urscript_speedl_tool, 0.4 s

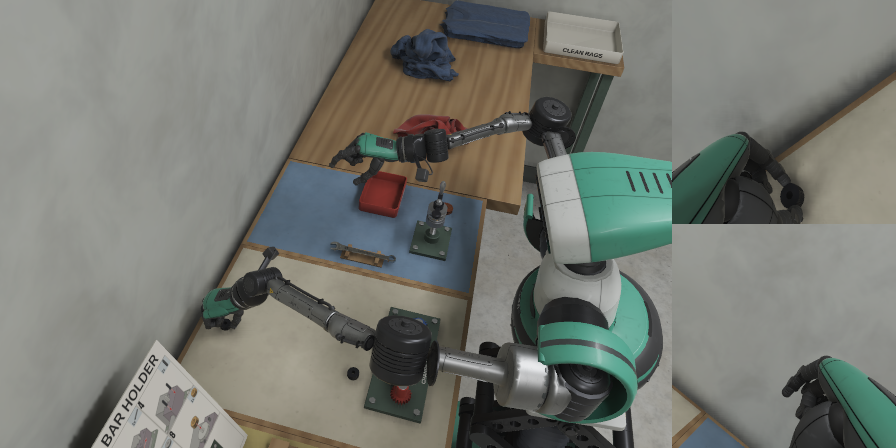R 60 911 1120, -61 79 7, -79 -61 8, 39, tips 15 9 124, 16 84 126, 6 43 74, -10 40 66, -22 40 60. L -207 1125 831, -1 100 0, 97 1 -25, 12, tips 15 -28 125, 15 -65 126, 6 -44 74, -10 -41 65, -21 -39 59. Base. Camera 1142, 3 70 72, 100 -4 0

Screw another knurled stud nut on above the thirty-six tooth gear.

speedl(in_tool([0.000, 0.000, 0.000, 0.00, 0.00, 0.00]), a=5) # right
rq_move(150) # right
set_thumb([0.000, 0.000, 0.000]) # right
set_index([0.000, 0.000, 0.000]) # right
set_middle([0.000, 0.000, 0.000]) # right
set_ring([0.000, 0.000, 0.000]) # right
set_little([0.000, 0.000, 0.000]) # right
speedl(in_tool([0.000, -0.001, -0.029, 0.00, 0.00, 0.00]), a=5) # left
rq_move(255) # left
set_thumb([0.002, -0.029, -0.011]) # left
set_index([0.004, 0.034, -0.012]) # left
set_middle([0.001, 0.000, -0.010]) # left
set_ring([0.000, 0.000, -0.008]) # left
set_little([0.004, 0.001, -0.008]) # left
set_base([0.000, 0.000, 0.000])
